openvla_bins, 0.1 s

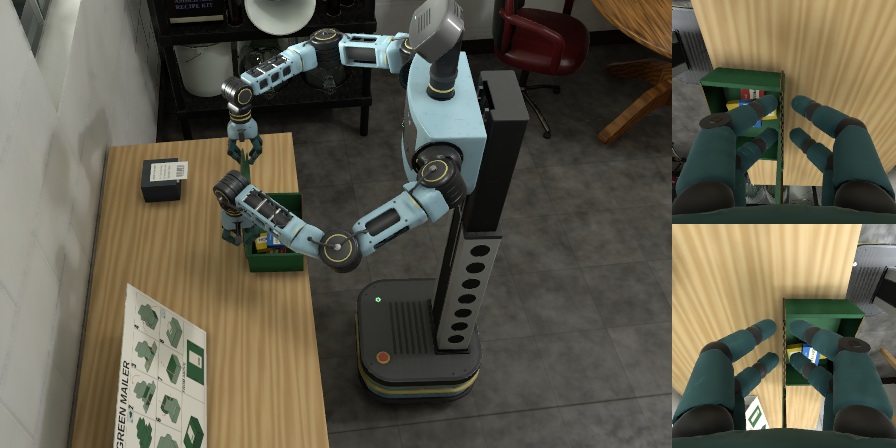R -262 -196 1987, 2 74 68, 100 -6 3, 12, tips 19 -14 131, 19 13 130, -19 14 130, -19 -13 130. L -248 31 1799, 0 53 85, -99 10 -6, 12, tips 18 14 131, 19 -14 131, -19 -14 131, -19 14 131. Base. Camera 2395, 1 -64 -77

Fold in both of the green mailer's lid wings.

128 129 129 128 128 128 12 128 130 128 128 127 128 128 127 128 128 129 128 128 129 129 128 128 128 5 128 127 128 128 129 128 128 129 128 128 127 128 128 128 128
